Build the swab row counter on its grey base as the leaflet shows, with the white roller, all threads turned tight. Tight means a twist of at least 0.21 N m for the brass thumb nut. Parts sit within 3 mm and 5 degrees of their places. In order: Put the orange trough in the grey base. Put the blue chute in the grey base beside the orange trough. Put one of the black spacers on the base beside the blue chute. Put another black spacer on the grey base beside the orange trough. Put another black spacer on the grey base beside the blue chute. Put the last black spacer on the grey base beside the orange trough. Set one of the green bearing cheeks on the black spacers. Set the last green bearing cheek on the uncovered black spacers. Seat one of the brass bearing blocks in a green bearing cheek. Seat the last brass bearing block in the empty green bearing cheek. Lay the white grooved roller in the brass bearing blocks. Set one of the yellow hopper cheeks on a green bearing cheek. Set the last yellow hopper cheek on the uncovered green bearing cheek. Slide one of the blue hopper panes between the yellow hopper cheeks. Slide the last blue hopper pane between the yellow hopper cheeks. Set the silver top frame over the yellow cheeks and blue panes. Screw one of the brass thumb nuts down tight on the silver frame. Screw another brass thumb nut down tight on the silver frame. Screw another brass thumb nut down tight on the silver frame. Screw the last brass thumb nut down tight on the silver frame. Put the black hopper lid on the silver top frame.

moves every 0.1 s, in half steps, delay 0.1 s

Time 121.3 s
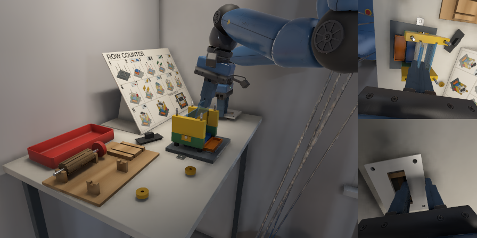C520 R547579480500600500451500413033e608500432 L520549413480598507416479550003e560500334

L500500500504498498500
L502500499502496499500
L502502499502496499500
L502502499501496497500
L497502499497498490500
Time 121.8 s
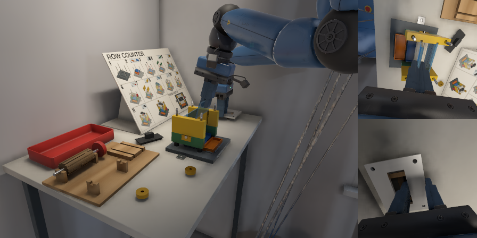C520 R547579480500600500451500413033e608500432 L520549412481598509414479547003e560500333

L496502500493500483500
L496502502490502481500
L495504503490502481500
L495504503491500482500
L496502500494500489500
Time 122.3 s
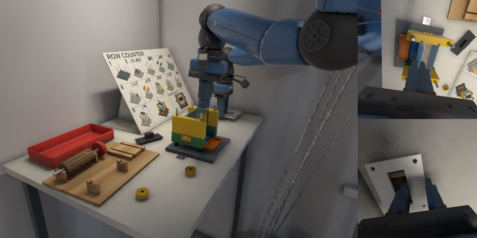C520 R547579480500600500451500413033e608500432 L519550413499600501412498548003e556500341

hold
L500498500
hold
hold
L500512500
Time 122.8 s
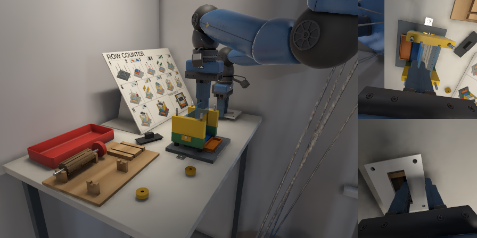C520 R547579480500600500451500413033e608500432 L519550413500600500413500548003e556500342

L500526500
L502536499
L500538500
L500530500
L500518500
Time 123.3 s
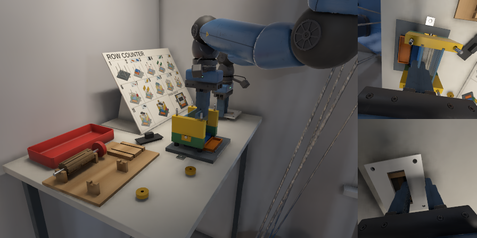C520 R547579480500600500451500413033e608500432 L519558413500600500413500548003e556500342

L500508500
L500502500
hold
hold
L500500500500500500510
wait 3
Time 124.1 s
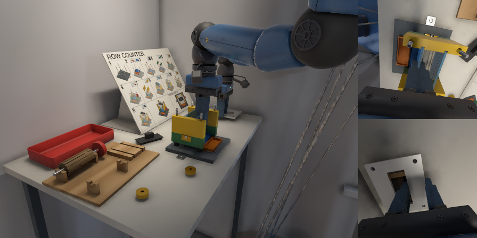C520 R547579480500600500451500413033e608500432 L519560413500600500413500548003e556500342

hold
hold
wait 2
L500490500
L500468500
L501450497500490500500
